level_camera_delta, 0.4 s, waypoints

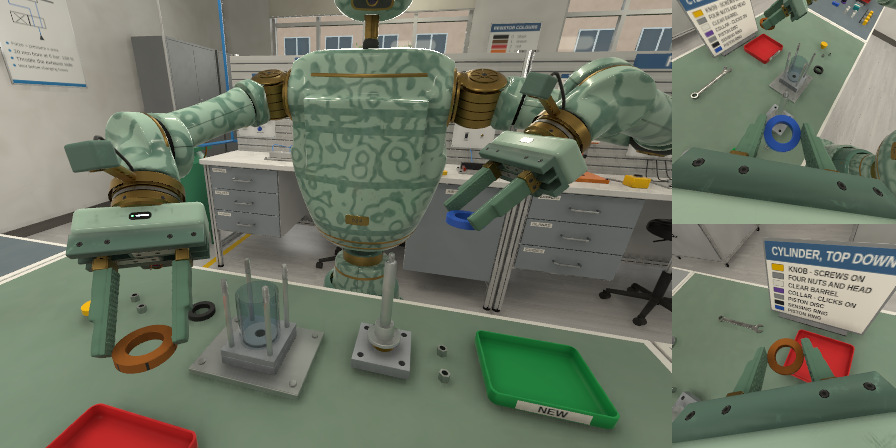R -165 193 214, 23 67 -70, -95 -1 -32, 48. L 172 125 375, -73 67 -13, -18 -1 98, 48. Base. Camera 351, 1 37 93, 100 -2 0

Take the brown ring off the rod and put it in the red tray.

R444558468500505500490 L500500500500500500490 B500500500
